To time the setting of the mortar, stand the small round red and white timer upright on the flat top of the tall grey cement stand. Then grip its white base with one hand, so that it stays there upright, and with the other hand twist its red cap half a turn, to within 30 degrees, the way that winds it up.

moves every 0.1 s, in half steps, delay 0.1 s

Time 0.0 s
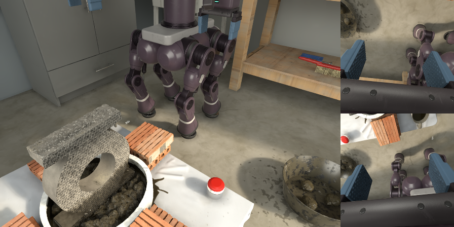C534 R439531434501600500422501563094e376495493 L537550432499600501423499563094e600444430

hold
R500510500e504526501 L502508502e509518507
R502530502502500498500e510574501 L504524503502500498500e527554522
R503552505505500497500e516616500 L504542503e539590536
R502558500e520624499 L500552502502500498500e540604542
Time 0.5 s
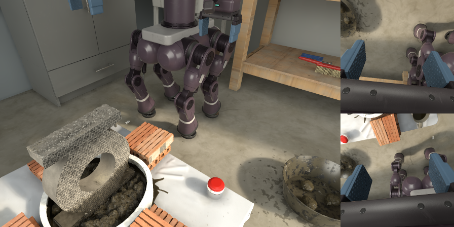C534 R440535435502600501422501563094e377501493 L537554432501600502423499563094e602448432

R500548500e523614497 L500548500e498548498
R500536500498500502500e525602495 L493538493495500503500e449482446
R498526498497500504500e523586491 L494530497498500502500e438462441
R499508496497500504500e512548488 L496516499500500502500e460478466
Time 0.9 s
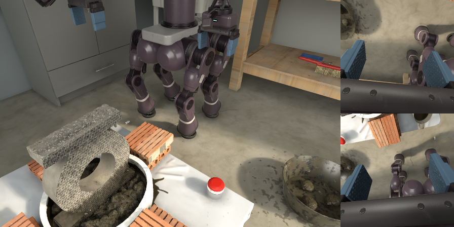C534 R439546434502600501423501563094e383531493 L537564432500600501423499563094e598457428

L500504500498500502500e487490490
Le498496498
hold
hold
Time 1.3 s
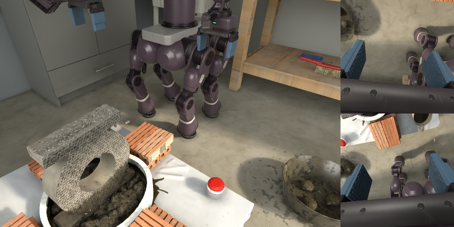C534 R439545434501600500423501563094e383532491 L536565432499600500423499563094e597455427

L500500500
hold
R500500500 L503502496
L505504495
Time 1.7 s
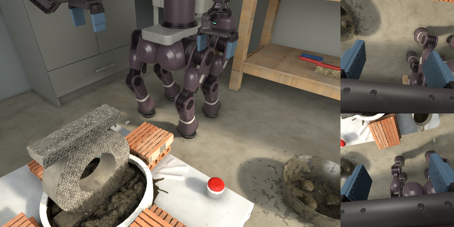C534 R439545434501600500423501563094e383532492 L536565432499600501423499563094e597455427

L507508493500498500500
L510510489500496500500e505506505
L512512486498496500500e507510507
L515512482498494500500e509510509
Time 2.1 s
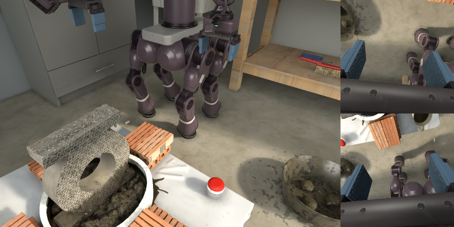C534 R439545434501600500423501563094e383532492 L538566430499600500421499562094e597456427

L515516480498494498500e511514508
L517520478500494498500e511516508
L521522477498492500500e509514507
L523524477498492500500e511516510
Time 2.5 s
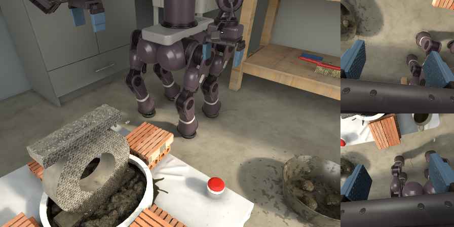C534 R439545434501600500423501563094e383532492 L542570425500600499419501558094e599459429

L526526475498492500500e512520512
L526530471500490500500e514524512
L528530472500490500500e516526514
L530534476498490500500e514528512
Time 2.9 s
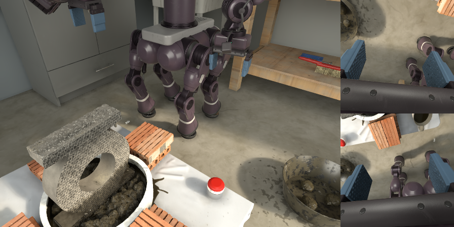C534 R439545434501600500423501563094e383532492 L547576419501600499415501553094e602463431

L530538476498490500500e511532510
L528542476500490500500e513532510
L529544478502490500500e511538510
L529548478502490500500e509544509
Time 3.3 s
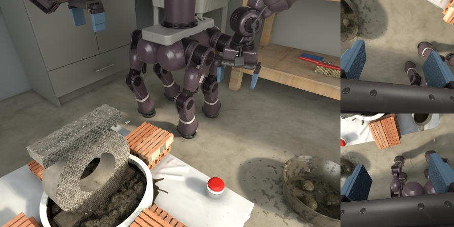C534 R439545434501600500423501563094e383532492 L553584414501600498411502546094e604469433

L527550480502490502500e510544512
L527552484502490502500e505546507
L522556485502490502500e503548505
Re502500500 L520558487502492502500e500550502
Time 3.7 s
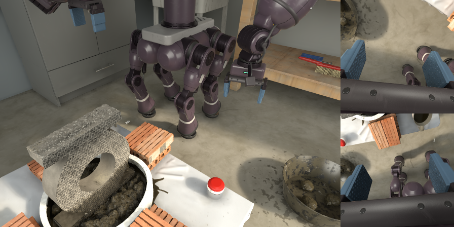C534 R439545434501600500423501563094e383532492 L559595410500600500408500540094e606479435

L518560490502494502500
L513562492504494501500
L509564493504494501500e490556497
L505564493504496503500e487554494
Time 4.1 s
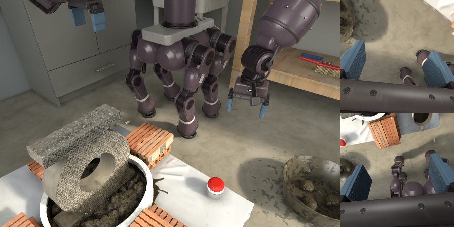C534 R439545434501600500423501563094e383532492 L562610407499600502406498534094e605493435

L501564494504498503500e483554492
L497562493e479554489
L493562495502500500500e477554489
L489560494504500501500e475550488
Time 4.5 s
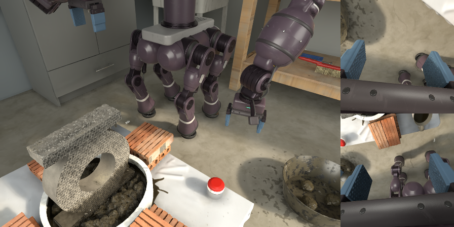C534 R439545434501600500423501563094e383532492 L562622406497600504406496533094e602502434

L487560494e472550486
L485556490502502502500e468548483
L481554491502504502500e466542481
L480548487500506500500e464542481
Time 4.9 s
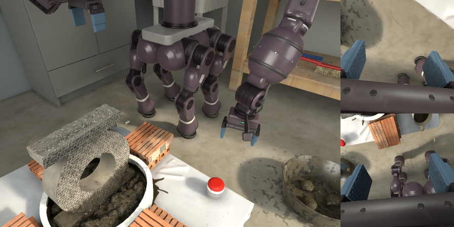C534 R439545434501600500423501563094e383532492 L559636404496600506406494534094e594515430

L478546487500506498500e462542481
L476544484500508500500e462536481
L476538482498508500500e462532481
L475534480498508500500e462530481
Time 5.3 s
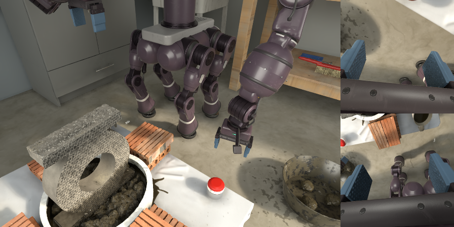C534 R439545434501600500423501563094e383532492 L554645400497600506408495539094e586523426

L475530478498508500500e462526481
L477528479498508498500e462524481
L477524477498508498500e464520483
L477520479496506497500e466518483
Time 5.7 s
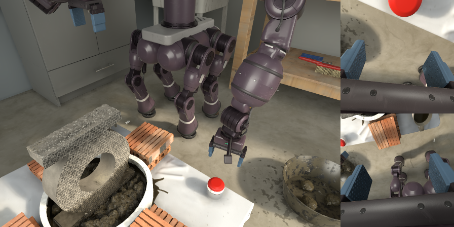C534 R439545434501600500423501563094e383532492 L549651396498600505410496544094e580527423

L477516477496506499500e468514483
L479514477496506499500e470512486
L483512477498506500500e474510486
L484510482498506498500e477508489
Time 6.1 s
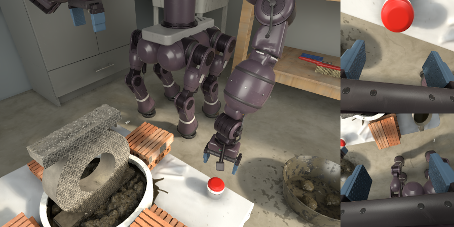C534 R439545434501600500423501563094e383532492 L544654391499600502413498549094e571531419

L486508484498506498500e479506489
L486504484496504499500e483504492
L492504487e487504494
L493502491498502500500
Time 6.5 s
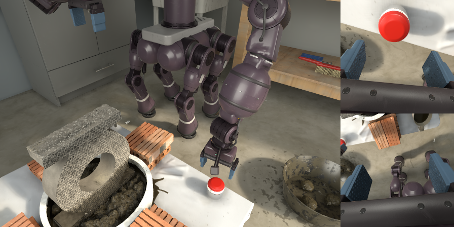C534 R439545434501600500423501563094e383532492 L542655388500600500414500551094e568532417

hold
L498500498
hold
hold
L501518494
